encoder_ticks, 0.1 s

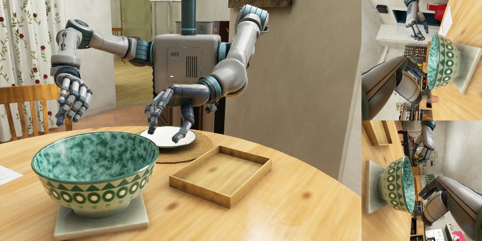R joints 116 38 52 76 17 -7 -126, 772 -135 918, 79 1 -61, 29 88 38, 38, tips 15 21 122, 21 74 123, 4 74 123, -12 75 119, -28 77 107. L joints 124 11 14 63 -108 37 10, 793 103 912, 78 -10 -62, -17 92 -36, 38, tips 15 -21 122, 21 -74 123, 4 -74 123, -13 -74 120, -27 -76 107. Torso joints 637. Camera 1407 278 1146, -93 -21 -31, -22 97 0
3366,2480,2640,2913,2242,1974,617,38,15,21,122,21,74,123,4,74,123,-12,75,119,-28,77,107,3463,2179,2213,2768,815,2471,2163,38,15,-21,122,21,-74,123,4,-74,123,-13,-74,120,-27,-76,107,637

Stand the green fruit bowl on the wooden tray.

3364,2479,2641,2911,2242,1974,617,38,15,21,122,21,74,123,4,74,123,-12,75,119,-28,77,108,3462,2180,2214,2768,817,2470,2159,38,15,-21,122,21,-74,123,4,-74,123,-12,-74,120,-27,-76,108,636
